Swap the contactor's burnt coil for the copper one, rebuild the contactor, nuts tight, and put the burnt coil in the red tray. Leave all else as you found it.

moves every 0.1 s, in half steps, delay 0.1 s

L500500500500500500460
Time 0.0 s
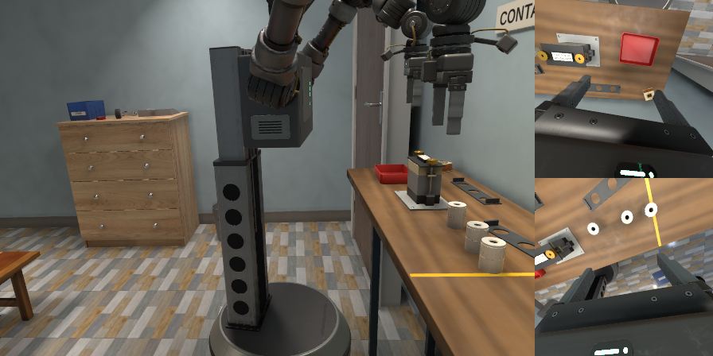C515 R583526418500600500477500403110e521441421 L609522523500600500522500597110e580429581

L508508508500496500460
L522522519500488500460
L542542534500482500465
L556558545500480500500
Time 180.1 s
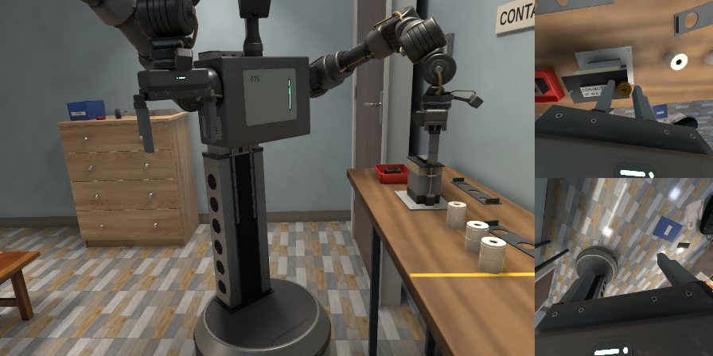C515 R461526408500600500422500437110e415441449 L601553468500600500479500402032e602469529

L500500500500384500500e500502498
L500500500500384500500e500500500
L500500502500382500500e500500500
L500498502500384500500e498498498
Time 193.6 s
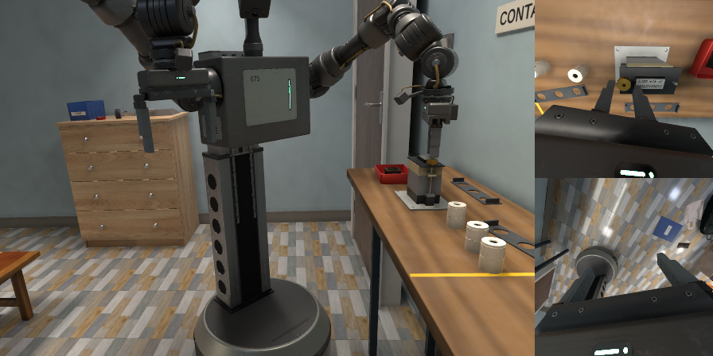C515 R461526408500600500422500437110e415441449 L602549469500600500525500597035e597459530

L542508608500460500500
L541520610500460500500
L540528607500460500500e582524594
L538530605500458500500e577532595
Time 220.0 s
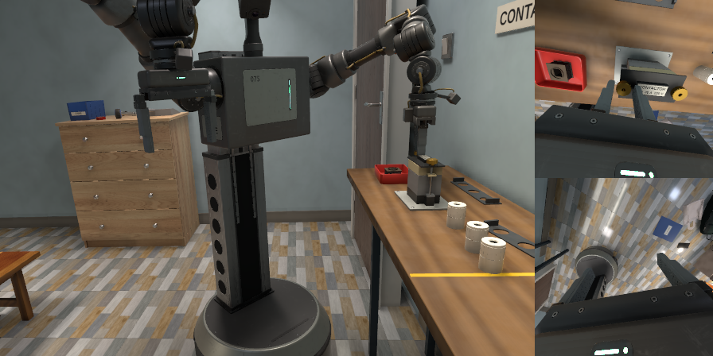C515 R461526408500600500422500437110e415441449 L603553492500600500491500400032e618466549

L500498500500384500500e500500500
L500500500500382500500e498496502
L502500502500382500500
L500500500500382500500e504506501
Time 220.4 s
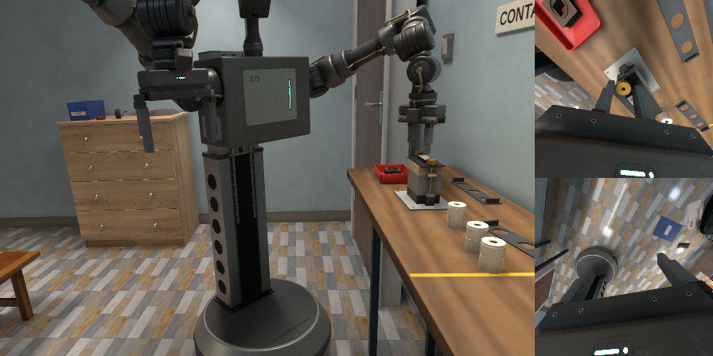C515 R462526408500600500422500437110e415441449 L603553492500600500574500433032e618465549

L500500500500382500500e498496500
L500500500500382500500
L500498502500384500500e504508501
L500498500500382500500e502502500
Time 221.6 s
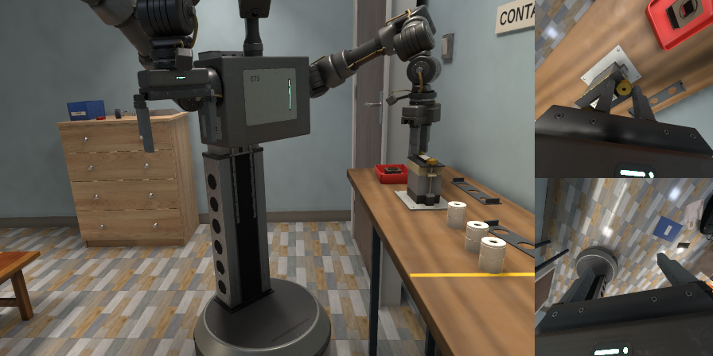C515 R461526408500600500422500437110e415441449 L603553492500600500582500558024e618465549

hold
hold
L500500500500524502500
L500500500500568502500
L500500500500604500500e489480502
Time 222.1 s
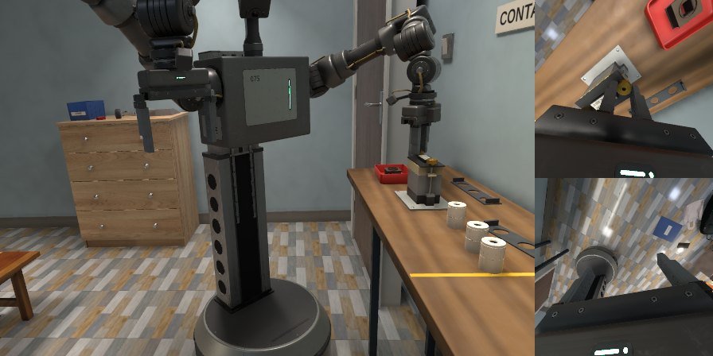C515 R461526408500600500422500437110e415441449 L603553492500600500585500553024e618465549

L500500500500616500500
L500500500500618500500
L500500500500616500500e490480500
L500500500500616500500
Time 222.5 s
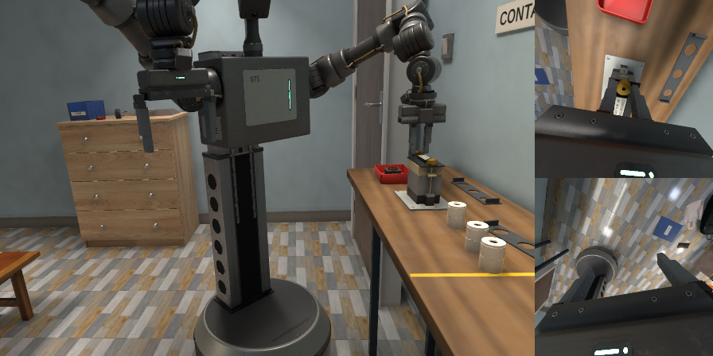C515 R461526408500600500422500437110e415441449 L603553492500600500598500479024e616462549

L500500500500618500500e486478499
L500500500500618500500e494490501
L502500500500618500500
L502500500500616500500e500500500
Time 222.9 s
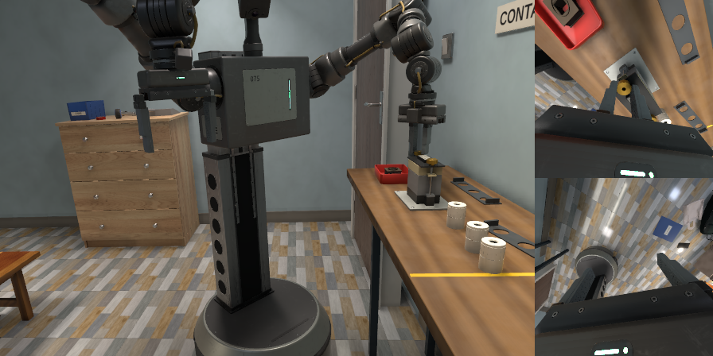C515 R461526408500600500422500437110e415441449 L603553492500600500552500414024e614458549

L502500500500616500500e502504500
L502500500500618500500
L502500500500618500500e498500498
L502500500500618500500
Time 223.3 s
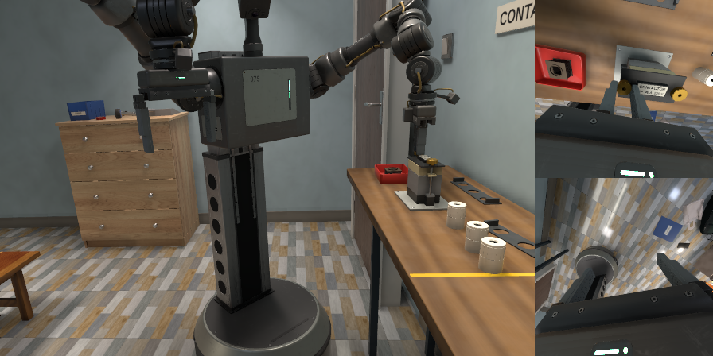C515 R461526408500600500422500437110e415441449 L603553492500600500473500404024e614458549

L500500498500618500500e500500498
L500500498500618500500e500502498
L500500498500618500500
L500500498500618500500e502502500
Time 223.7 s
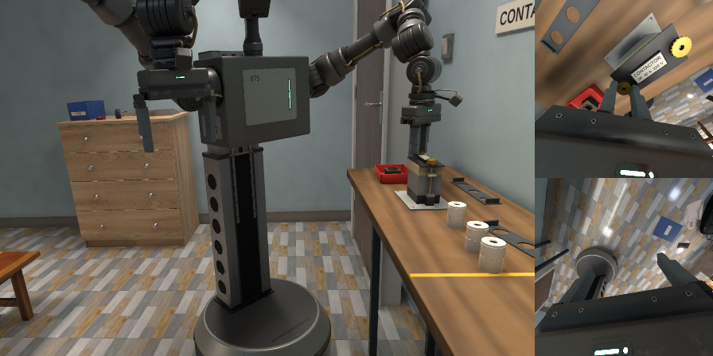C515 R461526408500600500422500437110e415441449 L603553492500600500411500455024e614458549

L500500498500616500500
L500500498500616500500e503504503
L500500498500618500500
L500500498500618502500e502500502
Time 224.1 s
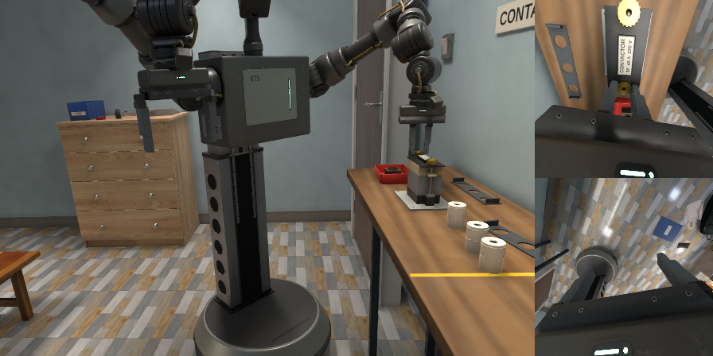C515 R461526408500600500422500437110e415441449 L603553492500600501406500535024e613458549

L500500500500618502500e503502503
L500500500500618502500
L500500500500618500500e502502500
L500500500500618500500
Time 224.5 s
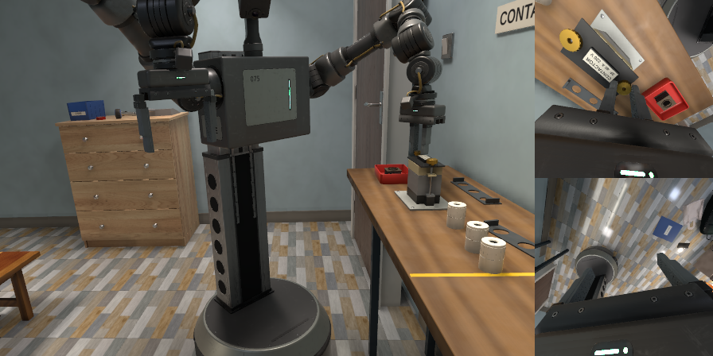C515 R462526408500600500422500437110e415441449 L603553492500600500472500596024e614458549

L500500500500616500500
L500500500500592500500
L500500500500548500500
L500500500500516500500
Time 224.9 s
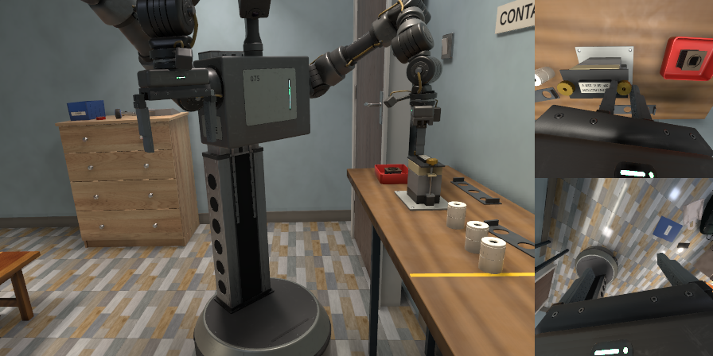C515 R461526408500600500422500437110e415441449 L603553492500600500537500593024e612457549

hold
hold
L500500500500500500510
L500500500500500500509
hold
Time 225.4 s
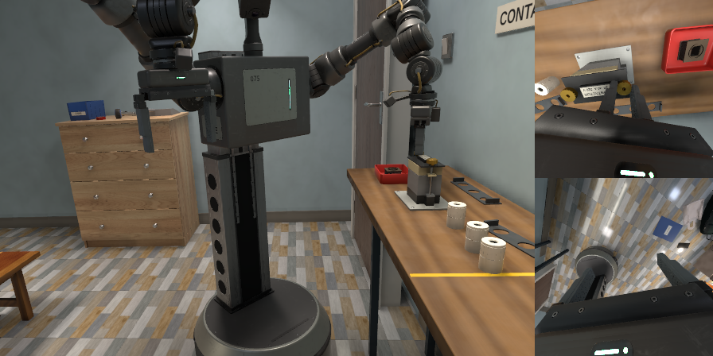C515 R461526408500600500422500437110e415441449 L603553492500600500543500590024e612456548

hold
L500500500500492500500
L500500500500454500500
L500500500500412500500
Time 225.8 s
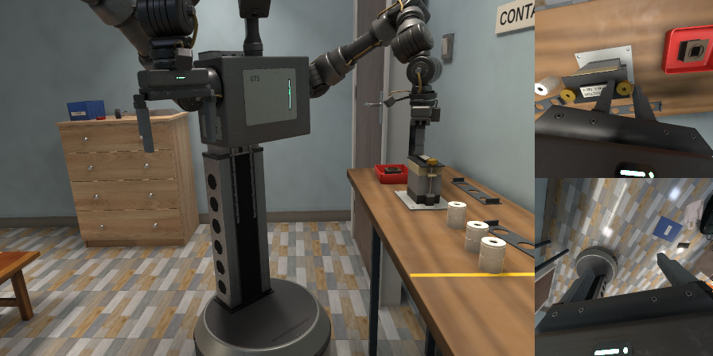C515 R461526408500600500422500437110e415441449 L603553492500600500542500591033e612456548

L500500502500388500500
L500500500500384500500
L500500500500382500500
L500500500500382500500
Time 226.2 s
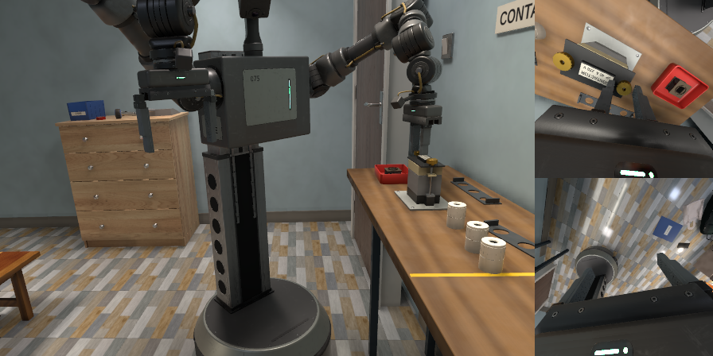C515 R461526408500600500422500437110e415441449 L603553492500600500464500593033e616461549

L500500500500382500500e510514502
L500500500500384500500
L500498500500384500500
L500500500500382500500e506512501
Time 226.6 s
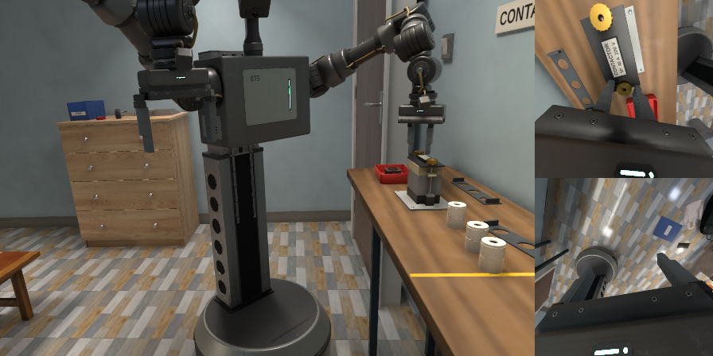C515 R461526408500600500422500437110e415441449 L603553492500600500407500537033e618465549

L500500500500382500500e498500500
L500500502500382500500
L500498502500382500500e500498500
L500500500500384500500e497496497
